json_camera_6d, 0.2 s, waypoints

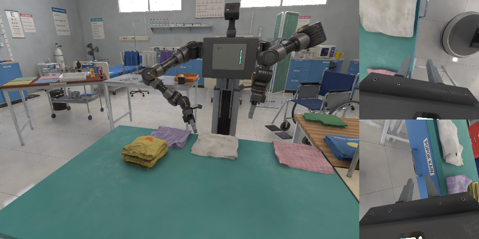R 94 65 1227, 30 84 -46, -18 -42 -89, 31. L 370 -24 1044, -16 93 34, 34 -27 90, 40. Base. Camera 1277, 0 -93 -37
{"right": {"position": [0.094, 0.065, 1.227], "rotation": [0.938, -0.346, -0.026, -0.181, -0.424, -0.888], "gripper": 0.031}, "left": {"position": [0.370, -0.024, 1.044], "rotation": [-0.927, -0.258, 0.273, 0.341, -0.268, 0.901], "gripper": 0.040}, "base": [0.000, 0.000, 0.000]}

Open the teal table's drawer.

{"right": {"position": [0.131, 0.121, 1.227], "rotation": [0.929, -0.349, 0.126, -0.133, -0.630, -0.765], "gripper": 0.028}, "left": {"position": [0.370, -0.024, 1.044], "rotation": [-0.927, -0.256, 0.274, 0.342, -0.273, 0.899], "gripper": 0.040}, "base": [0.000, 0.000, 0.000]}
